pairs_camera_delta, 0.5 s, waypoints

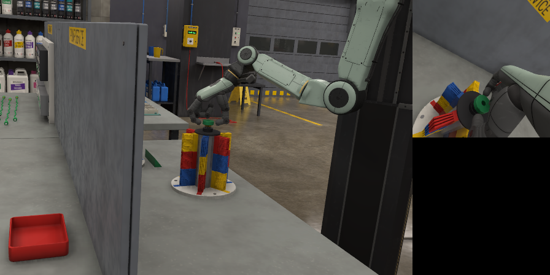R 6 -40 1460, -8 97 24, -99 -5 -13, 28, tips 22 23 129, 22 89 131, 8 52 90, -13 48 80. Base. Camera 510, 7 -97 -23

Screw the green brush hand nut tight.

position x=-3 y=+0 z=-1 rotation rx=+3.1 ry=-44.6 rz=-10.9 grip=+1 thumb thumb_x=-1 thumb_y=-1 thumb_z=+0 index index_x=+0 index_y=+0 index_z=+0 middle middle_x=+0 middle_y=+0 middle_z=+0 ring ring_x=+0 ring_y=+0 ring_z=+0 | base forward=+0 left=+0 turn_left=+0.0
